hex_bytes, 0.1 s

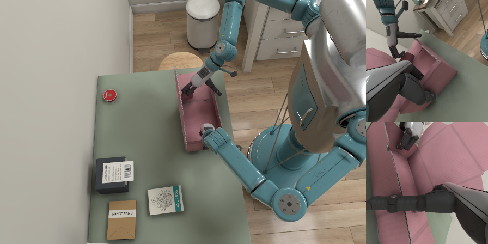R 0 1090 698, -30 95 6, -74 -19 -64, 72, tips 99 -18 81, 23 66 97, 5 71 103. L 39 1102 459, -19 97 -13, 12 -11 -99, 7, tips 14 -29 124, 17 -54 122, 7 -47 64. Base. Camera 1143, -4 89 45, 100 4 0

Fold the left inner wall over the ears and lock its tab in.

8008008008008008004438008008008008008008008008007FE8037DD8B98057C0FFF800800800800800800800800800800800800
